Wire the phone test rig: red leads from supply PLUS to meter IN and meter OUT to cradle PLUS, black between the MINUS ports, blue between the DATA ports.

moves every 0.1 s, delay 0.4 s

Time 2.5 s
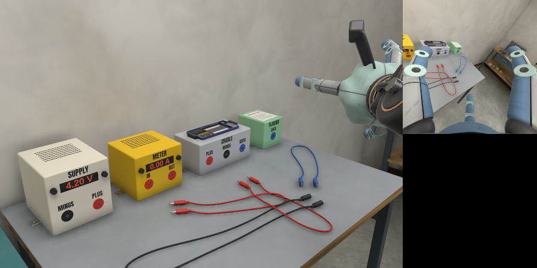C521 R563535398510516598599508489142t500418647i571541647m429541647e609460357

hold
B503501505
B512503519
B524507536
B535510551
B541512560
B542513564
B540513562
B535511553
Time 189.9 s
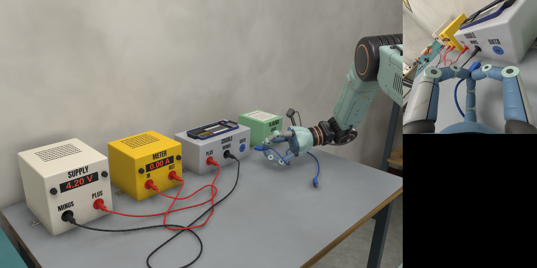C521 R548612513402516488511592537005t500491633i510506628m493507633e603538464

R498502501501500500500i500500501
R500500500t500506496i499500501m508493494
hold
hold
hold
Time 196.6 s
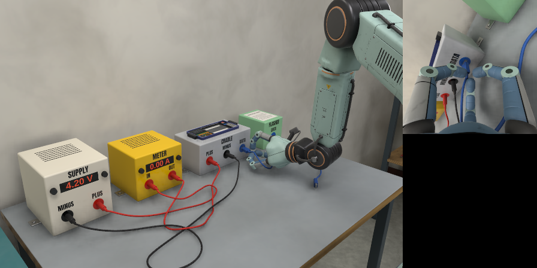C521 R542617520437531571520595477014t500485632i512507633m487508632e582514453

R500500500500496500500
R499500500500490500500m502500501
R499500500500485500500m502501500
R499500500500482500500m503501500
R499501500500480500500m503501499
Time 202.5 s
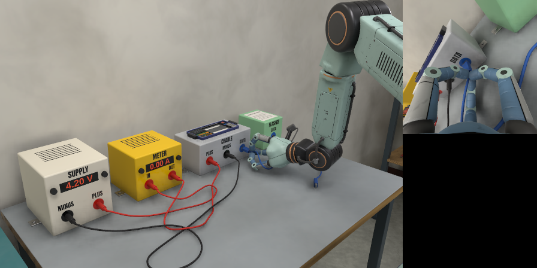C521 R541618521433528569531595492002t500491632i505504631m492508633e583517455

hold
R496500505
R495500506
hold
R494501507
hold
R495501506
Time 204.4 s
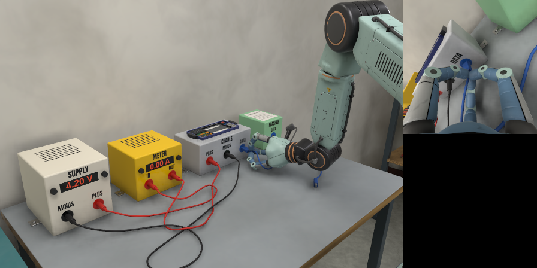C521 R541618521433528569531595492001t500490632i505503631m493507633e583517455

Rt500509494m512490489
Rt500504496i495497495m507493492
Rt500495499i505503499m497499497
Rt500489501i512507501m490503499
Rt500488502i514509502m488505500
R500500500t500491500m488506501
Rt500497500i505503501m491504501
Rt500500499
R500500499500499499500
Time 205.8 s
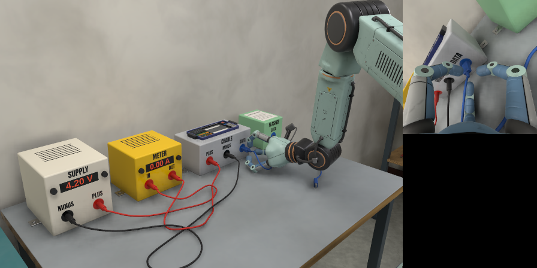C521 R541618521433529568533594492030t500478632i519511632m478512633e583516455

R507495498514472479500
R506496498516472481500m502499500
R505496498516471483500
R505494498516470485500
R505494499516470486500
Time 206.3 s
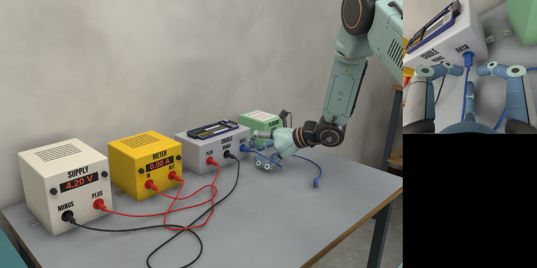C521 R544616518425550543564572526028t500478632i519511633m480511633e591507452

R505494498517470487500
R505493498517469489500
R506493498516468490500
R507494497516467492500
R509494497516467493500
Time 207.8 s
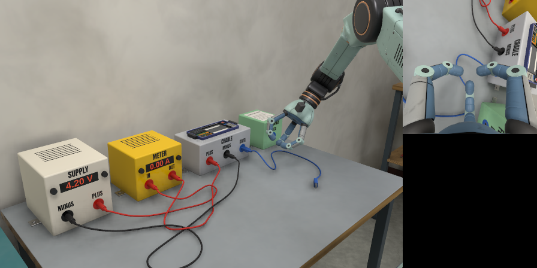C521 R560607511442577472440484578027t500478632i519511633m481511632e597512455

R528507469506464501500
R523511479504467500500
R518516488503472500500
R512518494502478500500
R508515498501485500500
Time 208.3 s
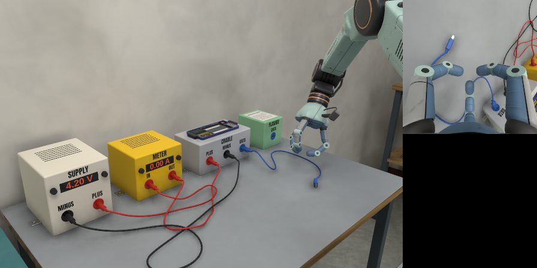C521 R575609495468583454405475520027t500478632i519511633m481511632e596508453

R504508499501492500500
R501503499500497500500
hold
hold
hold
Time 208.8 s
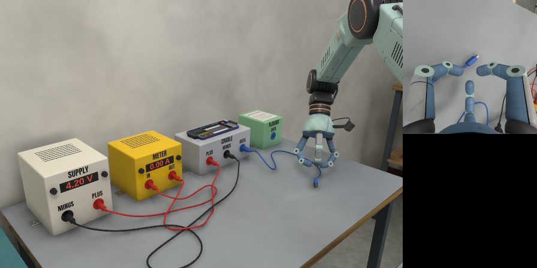C521 R583616490488585448406474478027t500478632i519511633m481511632e594510454

R499505495500499500500
R497509490500497500500
R496510489500496500500
R497510490500496500500
R498510493
R499510498
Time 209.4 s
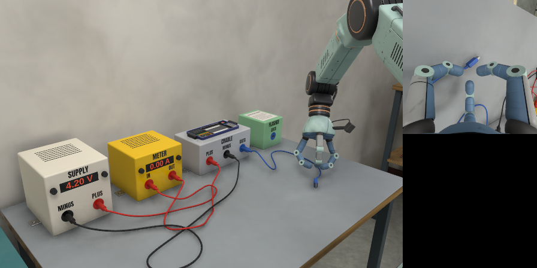C521 R583617489489585448406474476027t500478632i519511633m481511632e593510454

R500508500
R500507500
R500504500501499500500
R500502500501498500500
R500503500
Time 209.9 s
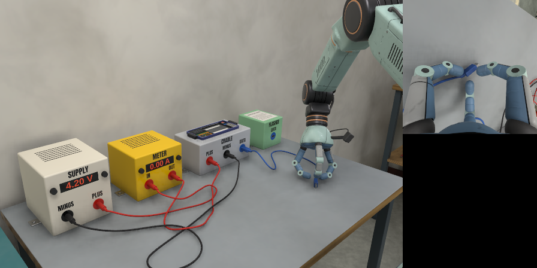C521 R582623485492585447408474472027t500478632i519511633m481511632e591511454

R500504500
hold
hold
R500502500t500504500m504498500
hold
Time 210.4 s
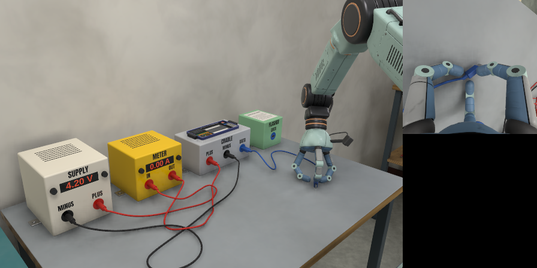C521 R582625485493585448408474470027t500479632i519511632m481511632e591512455

Rm504498500
R500503500t500503500m504497500
Rt500503500i500500501m504497500
R500504500
Rt500503500m504498500
R500504499t500503501i500500501m504498501
Rt500503500m504498500
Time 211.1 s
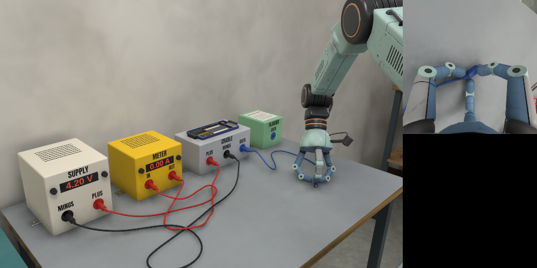C521 R582625485493585448408474470021t500483632i520512632m486508632e591513455

Rt500499500m500500499
Rt500502499i496497499m504497497
Rt500503498i494496498m505496496
R500503499
R500499499m505497497
R500495499
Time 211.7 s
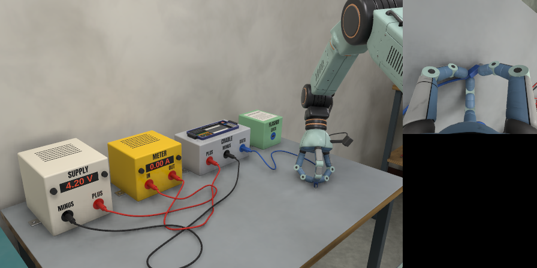C521 R582626485493585448408474470017t500487632i521512632m490506633e591513455

R500490499
R500486500t500503498i498499499m504497497
R500484500t500504498i497499499m505496497
R500484500t500503498i499499500
R500484500m504497498
R500487500499500500500t500504498i499499500m505496497
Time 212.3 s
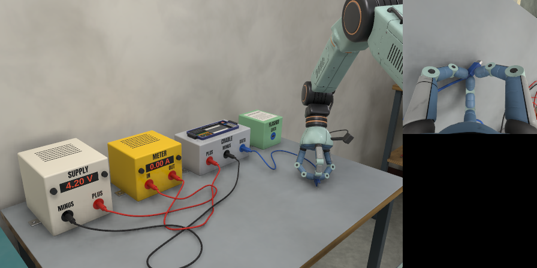C521 R582622485493585448408474470011t500488632i516509630m492505632e591511454

R500493500t500505498i498499500m506495496
Ri497499499
Rt500505497
R500500500t500506497m507495495
hold
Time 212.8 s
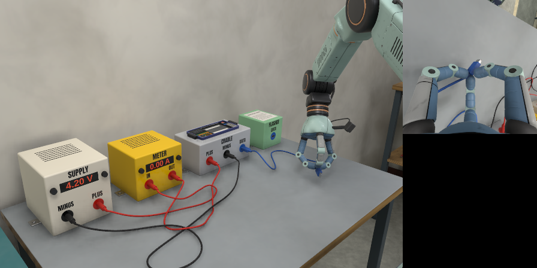C521 R582615485493585448408474470009t500488632i514508630m493505632e591506452

hold
Ri498498500 B500498500
B500493500
B500486500
B500479500
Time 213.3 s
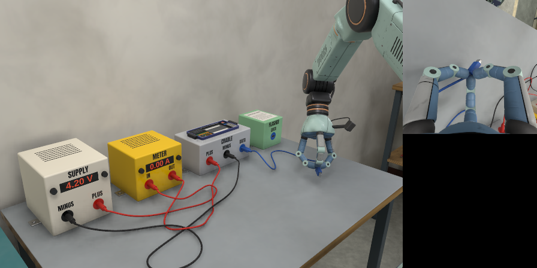C521 R582614485493585447408474470007t500489633i513508629m493506633e591506452

B500473500
B500470500
B500468500
B500468500
B500470500
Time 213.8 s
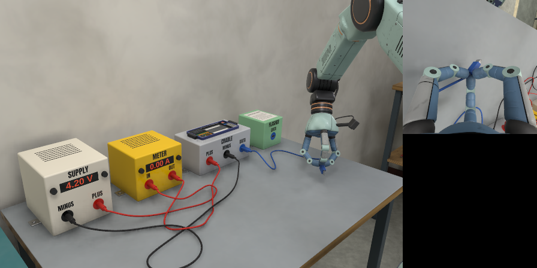C521 R587614490493585447408474470007t500489633i512507630m493506633e595506455

B500474500
B500480500
B500487500
B500494500
hold
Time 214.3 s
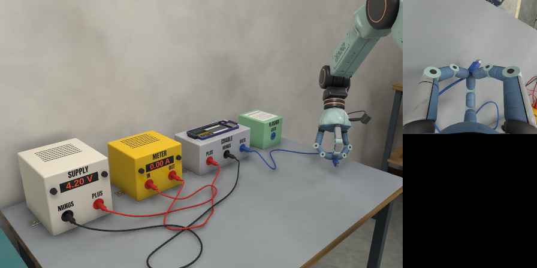C521 R600614501493585447408474470007t500489633i512507630m493506633e608506467

hold
hold
hold
R497497505501505500500
R493494510501511499500
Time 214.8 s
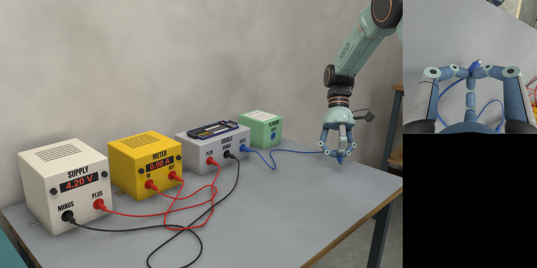C521 R603614504493585447408474470007t500489633i512507630m493506633e613506471

R492492513500519498500
R491493514498525498500
R492494514496528498500
R492496514494530498500t500506496i497498499m508493494
R492498513493530499500t500507496m509493493
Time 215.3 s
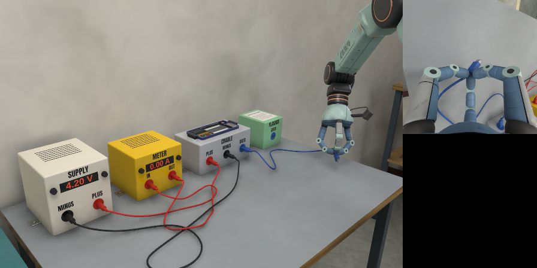C521 R601613507488585449405475481007t500489633i512507630m493506633e613506471

R493498512491530499500t500508495i496497498m510492492
R493498511489529499500t500508495i496498498m511492491
R493499510488529499500i496498498
R494500510487528500500
R494500510486527500500t500508494
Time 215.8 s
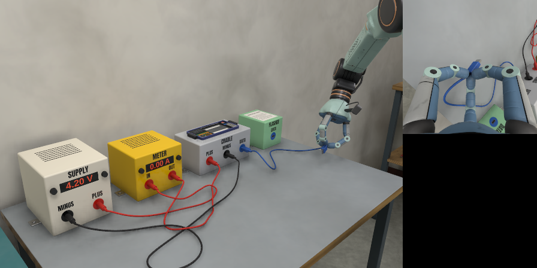C521 R596610515462580454411481541005t500490633i511506629m493506634e619509473

R494501510485527501500
R494501510484526501500
R494501510483525501500
R494501510481525502500
R493501509480524503500
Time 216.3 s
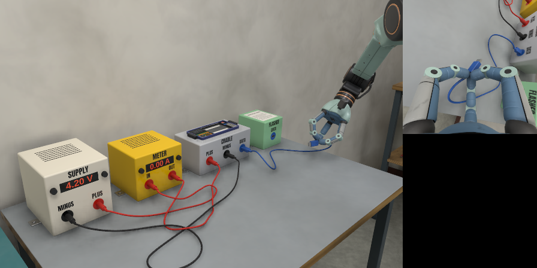C521 R592609521442571460440497580003t500491633i508505628m494507634e623513476

R493501509480522503500
R493501510479522503500
R494502510478521504500
R493502510477520505500
R492503511476520505500
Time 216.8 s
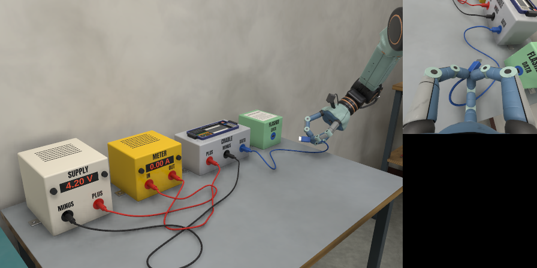C521 R587609526423556469482528594003t500491633i508505628m494507634e627519478

R491503512476519505500
R491503512476517506500
R490505513475516507500
R489507513475515507500
R488508513477513507500
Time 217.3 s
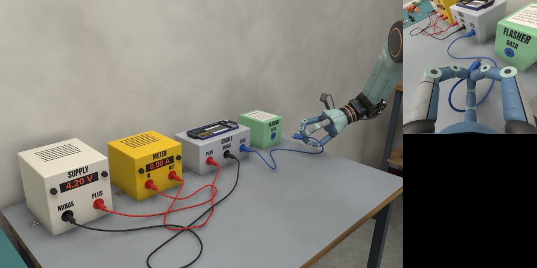C521 R583610532410539481512566574003t500491633i508505628m494507634e630527481

R488509513481510507500
R489510513490506505500
R490510511498502503500t500507495i499500500m510491492
R494506506t500507496i500500501m509492493
Rt500506496m508492493
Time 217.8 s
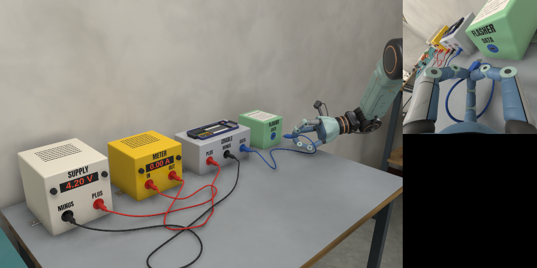C521 R577613540402521493517593534003t500491633i508505628m494507634e630538483

hold
R500500500t500507496
hold
hold
hold
